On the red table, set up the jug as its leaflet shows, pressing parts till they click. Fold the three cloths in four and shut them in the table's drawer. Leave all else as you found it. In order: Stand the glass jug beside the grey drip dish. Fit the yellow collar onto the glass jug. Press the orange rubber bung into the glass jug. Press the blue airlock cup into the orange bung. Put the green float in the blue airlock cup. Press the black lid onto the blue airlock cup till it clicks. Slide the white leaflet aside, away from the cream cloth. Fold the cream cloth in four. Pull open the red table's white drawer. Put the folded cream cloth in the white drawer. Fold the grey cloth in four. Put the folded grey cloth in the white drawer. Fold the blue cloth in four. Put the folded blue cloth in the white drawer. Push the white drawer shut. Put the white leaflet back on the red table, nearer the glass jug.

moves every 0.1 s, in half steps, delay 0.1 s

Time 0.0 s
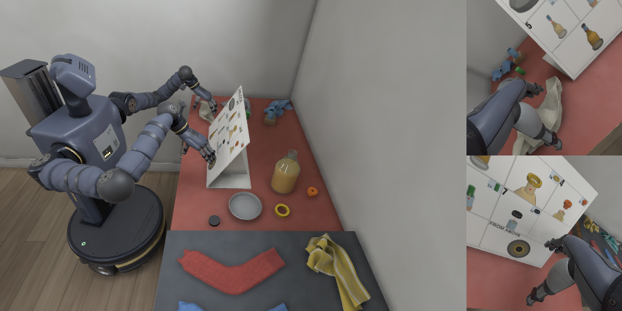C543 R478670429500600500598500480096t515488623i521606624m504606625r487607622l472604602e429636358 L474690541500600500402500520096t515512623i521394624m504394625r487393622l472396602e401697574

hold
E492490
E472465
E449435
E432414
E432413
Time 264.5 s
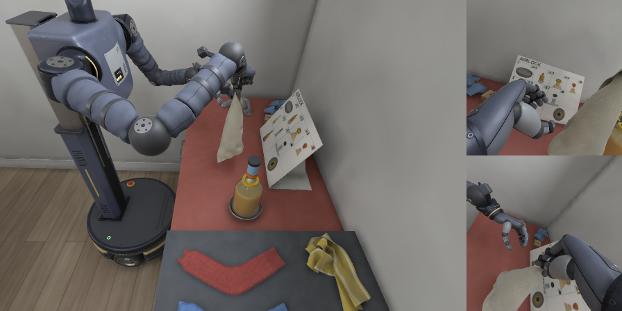C543 R512607451503599516536484592000t516553621i526552626m505537619r490543556l478542551e459592361 L507641485543547423410520463039t515480625i521426625m504427626r488427622l472425609e409655561

R503490503494478500500 L493508504487490502500t500499500i500501500m500501500
R505490504494478500500 L493510504487490502500
R506488502494478498500 L494508505487490502500
R506490502494478498500 L494508505487490502500
R505490504494478500500 L494508505487490502500
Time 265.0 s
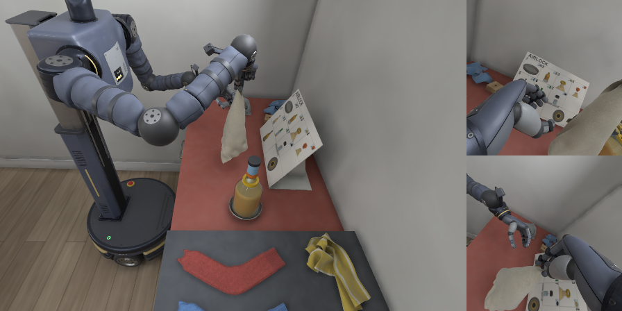C543 R513604452501599511516489598000t516553621i525552626m505537619r490543556l478542551e463589367 L506643486549539422413513452036t515479624i521427625m504428625r488427622l472425609e400660554

R505490504494478500500 L494508505487490502500
R505490504492480498500 L494506505489490503500
R504492501494480498500 L494506505489492503500
R504492501494482500500 L495508503489492501500
R503492503494482500500 L495508503491492501500e483510480
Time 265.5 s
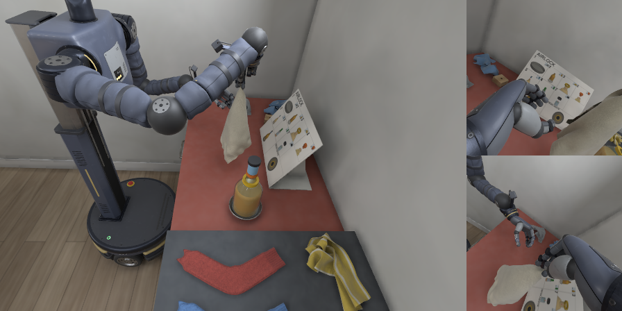C543 R514602452500600506496494600000t516554621i525551626m505537619r490543556l478542551e466586375 L505645487555531422417505444036t515479624i521427625m504428625r488427622l472425609e393663547

R503492503496484499500 L495506503491494501500
R504494501496486499500 L497504503493494502500
R504492501496486499500 L498502501493496502500
R502494501496486501500 L498502499496498501500
R501496502496490501500
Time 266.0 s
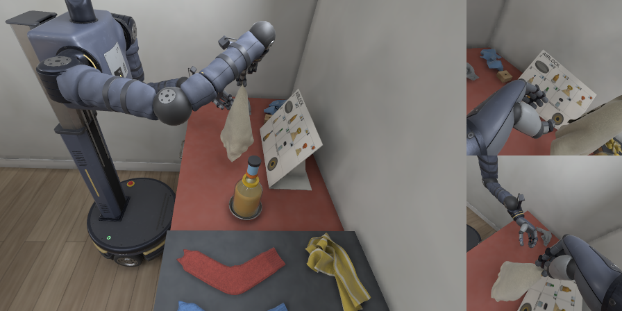C543 R515600452500600502482498598000t516554621i525551626m505537619r490543556l478542551e469583381 L504646488558526423420500440036t515479624i521427625m504428625r488427622l472425609e389665542

L500500500
hold
hold
hold
hold
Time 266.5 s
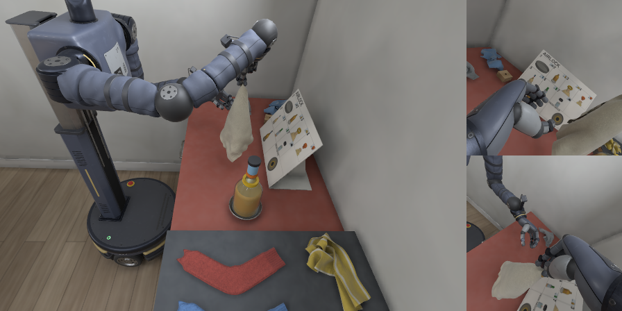C543 R516599453500600500479500598000t516554621i525550626m505537619r490543556l478542551e469582383 L504646488559526423421500439036t515479624i521427625m504428625r488427622l472425609e389665541

hold
hold
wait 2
R500500500500498500500
R500498500500496500500 L502500501500502500500
R498498499500494500500 L506500500500506500500
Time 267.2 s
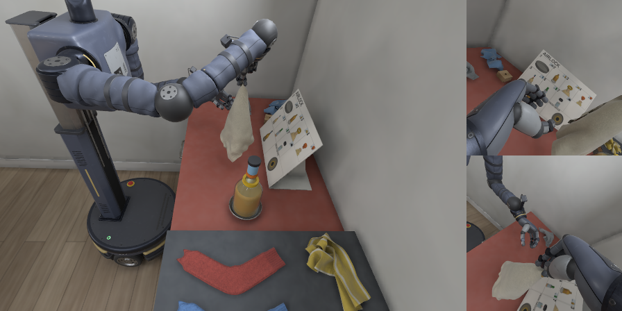C543 R516600453500600500479500598000t516554621i525550626m505537619r490543556l478542551e469582383 L504646488559526423420500439036t515479624i521427625m504428625r488427622l472425609e389665541

R498498499501492498500 L511502497498508499500
R498500501500492500500 L511502497498510499500
R498500501500490500500 L511500497499512498500
R498498499500488500500 L513500498499512498500
R498498499500488500500 L513500498498512499500
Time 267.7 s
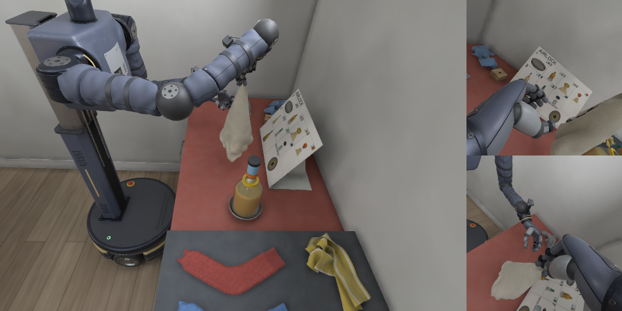C543 R515599453500600500472500596000t516555621i525550626m505537619r490543556l478542551e470582385 L506646487552525418416500446036t515479624i521427625m504428625r488427622l472425609e394663548

R498498499500488500500 L513502498498512499500
R498498499500488500500 L516500496498514499500
R496498501500488500500 L516500496498514499500
R498498501500486500500 L516502496498514499500
R498498499500486500500e501486509 L515502498498514499500
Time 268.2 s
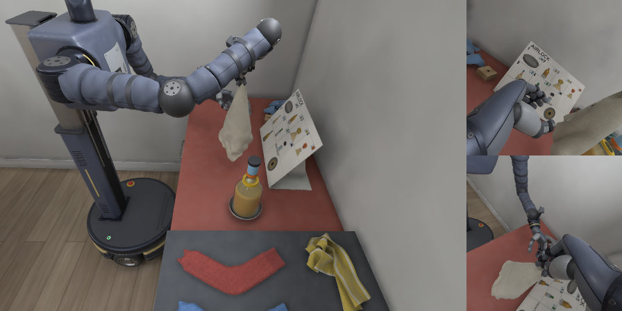C543 R514599453500600500461500592000t516555621i525550626m505537619r490543556l478542551e471582388 L510646486542523412410500457036t515479624i521427625m504428625r488427622l472425609e402659557

R496498499500486500500 L516500496498514499500
R496498499500488500500 L516502496498514499500
R498498501500488500500 L514502496498514499500
R498498499498488499500 L515500498498512499500
R498498499498488499500 L515500498498512499500
